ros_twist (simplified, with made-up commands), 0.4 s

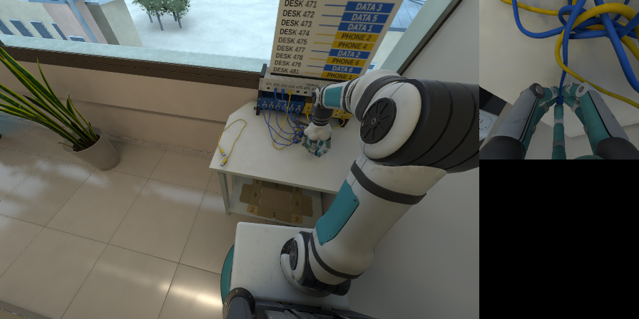R 505 -100 49, -14 -17 -98, -7 -98 18, 18, tips 0 -11 146, 14 -2 146, 9 11 147, -16 21 145, -10 -3 147. Base. Camera 14 193 616, 58 5 -81, 9 -100 0

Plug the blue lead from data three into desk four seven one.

twist: {linear: {x: -0.049, y: 0.016, z: 0.060}, angular: {x: -0.01, y: -0.12, z: 0.18}}
gripper: {position: 0.004}
thumb: {thumb_x: 0.000, thumb_y: 0.000, thumb_z: 0.000}
index: {index_x: 0.000, index_y: 0.000, index_z: 0.000}
middle: {middle_x: 0.000, middle_y: 0.000, middle_z: 0.000}
ring: {ring_x: 0.000, ring_y: 0.000, ring_z: 0.000}
little: {little_x: 0.000, little_y: 0.000, little_z: 0.000}
cmd_vel: {linear: {x: 0.000, y: 0.000}, angular: {z: 0.000}}
